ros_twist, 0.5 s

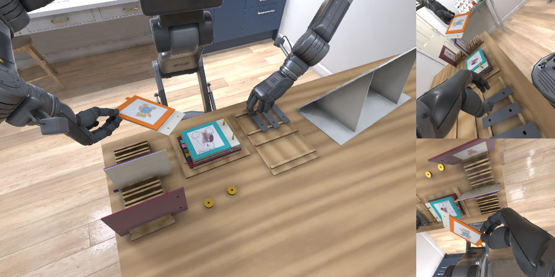R 467 -268 190, -62 71 -34, 22 -26 -94, 0, tips 13 41 124, 22 55 125, 4 54 125, -10 43 56, -22 42 50. L 427 146 53, 1 -3 -100, -14 99 -3, 29, tips 15 -25 124, 23 -69 125, 6 -69 125, -10 -40 66, -21 -39 60. Base. Camera 870 -165 556, -59 18 -79, 30 96 0

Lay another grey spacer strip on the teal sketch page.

right_twist: {linear: {x: 0.000, y: 0.000, z: 0.000}, angular: {x: 0.00, y: 0.00, z: 0.00}}
right_gripper: {position: 0.000}
right_thumb: {thumb_x: 0.000, thumb_y: 0.000, thumb_z: 0.000}
right_index: {index_x: 0.000, index_y: 0.000, index_z: 0.000}
right_middle: {middle_x: 0.000, middle_y: 0.000, middle_z: 0.000}
right_ring: {ring_x: 0.000, ring_y: 0.000, ring_z: 0.000}
right_little: {little_x: 0.000, little_y: 0.000, little_z: 0.000}
left_twist: {linear: {x: 0.000, y: -0.003, z: -0.023}, angular: {x: 0.00, y: 0.00, z: 0.00}}
left_gripper: {position: 0.029}
left_thumb: {thumb_x: 0.000, thumb_y: 0.000, thumb_z: 0.000}
left_index: {index_x: 0.000, index_y: 0.000, index_z: 0.000}
left_middle: {middle_x: 0.000, middle_y: 0.000, middle_z: 0.000}
left_ring: {ring_x: 0.000, ring_y: 0.000, ring_z: 0.000}
left_little: {little_x: 0.000, little_y: 0.000, little_z: 0.000}
cmd_vel: {linear: {x: 0.000, y: 0.000}, angular: {z: 0.000}}
